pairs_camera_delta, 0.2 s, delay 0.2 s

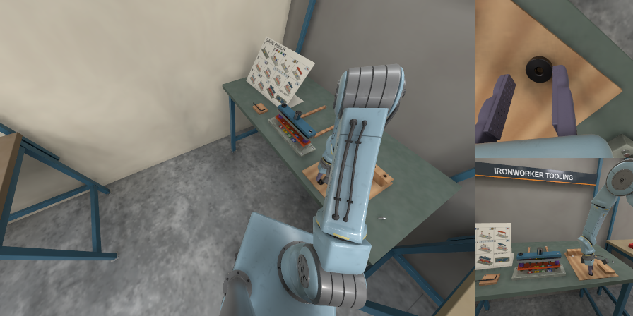R 382 96 737, -5 74 67, -98 -17 11, 41. Camera 699, 0 -54 -84

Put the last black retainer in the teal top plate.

position x=+2 y=+9 z=+14 rotation rx=+0.1 ry=+0.1 rz=+0.0
